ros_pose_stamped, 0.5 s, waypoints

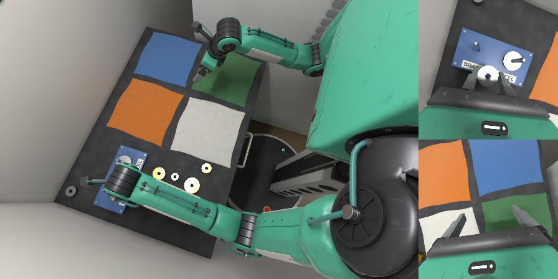R 476 -165 949, 43 1 -90, 1 -100 -1, 110. L 570 334 901, 37 7 -93, 19 -98 0, 47. Base. Camera 276 290 1606, 10 -28 -96, -94 -35 0
right_pose: {position: {x: 0.4763, y: -0.1649, z: 0.9487}, orientation: {x: -0.975, y: -0.003, z: -0.222, w: 0.006}}
right_gripper: {position: 0.1100}
left_pose: {position: {x: 0.5704, y: 0.3340, z: 0.9014}, orientation: {x: -0.977, y: -0.096, z: -0.192, w: 0.017}}
left_gripper: {position: 0.0467}
base: {forward: 0.0000, left: 0.0000, turn_left: 0.000}

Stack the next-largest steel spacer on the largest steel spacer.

right_pose: {position: {x: 0.4752, y: -0.1644, z: 0.9491}, orientation: {x: -0.975, y: -0.003, z: -0.222, w: 0.006}}
left_pose: {position: {x: 0.6313, y: 0.2754, z: 0.8956}, orientation: {x: -0.979, y: -0.049, z: -0.196, w: 0.008}}
left_gripper: {position: 0.0367}
base: {forward: -0.0005, left: 0.0001, turn_left: 0.002}
